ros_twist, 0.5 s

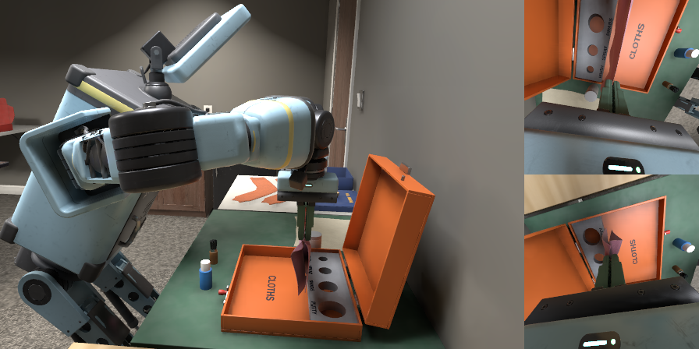R 489 -274 190, 1 1 -100, -100 7 0, 2. L 500 -93 192, -1 -13 -99, -100 7 0, 2. Base. Camera 412 -912 476, -1 97 -25, 100 2 2

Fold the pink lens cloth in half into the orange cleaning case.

right_twist: {linear: {x: -0.056, y: -0.005, z: -0.149}, angular: {x: -0.01, y: 0.01, z: 0.00}}
right_gripper: {position: 0.003}
left_twist: {linear: {x: -0.055, y: -0.005, z: -0.148}, angular: {x: 0.00, y: 0.00, z: 0.00}}
left_gripper: {position: 0.000}
cmd_vel: {linear: {x: 0.000, y: 0.000}, angular: {z: 0.000}}
